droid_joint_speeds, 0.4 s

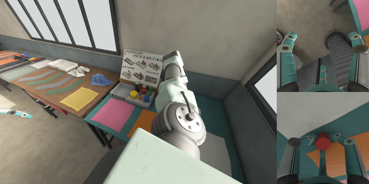R joints 107 71 129 134 116 58 -90, -25 -466 24, 0 0 -100, 80 60 0, 38, tips 0 -26 146, 23 13 146, -25 14 146. L joints 106 14 -92 75 -115 118 -69, 550 46 347, 0 0 -100, 0 -100 0, 142, tips 0 82 147, 71 -41 147, -71 -41 147. Torso joints 443. Base. Head -60 42. Camera 67 -75 665, 37 -64 -67, -87 -50 0

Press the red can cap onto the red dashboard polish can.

[0.11, -0.21, -0.33, 0.11, -0.31, 0.15, 0.22, 0.83, 0.000, 0.000, 0.000, 0.000, 0.000, 0.000, 0.000, 0.000, 0.000, 0.00, 0.00, 0.00, 0.00, 0.00, 0.00, 0.00, 0.00, 0.000, 0.000, 0.000, 0.000, 0.000, 0.000, 0.000, 0.000, 0.000, 0.000, 0.000, 0.000, 0.000, 0.00, 0.00]
